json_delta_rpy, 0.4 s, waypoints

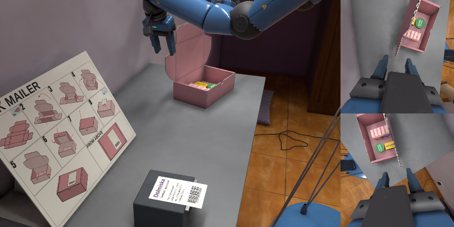R 659 -181 210, 0 37 -93, 100 -7 -2, 50. L 661 174 214, 2 -36 -93, -99 -13 3, 49. Base. Camera -31 1074 575, 52 -71 -47, -80 -60 1

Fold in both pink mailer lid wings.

{"right": {"position": {"x": 9.7, "y": 7.3, "z": 10.3}, "rotation": {"roll": 0.4, "pitch": -0.4, "yaw": 4.6}}, "left": {"position": {"x": 2.4, "y": -0.5, "z": 8.0}, "rotation": {"roll": -0.9, "pitch": -1.3, "yaw": -6.7}}, "base": {"forward": 0.0, "left": -1.0, "turn_left": 0.0}}
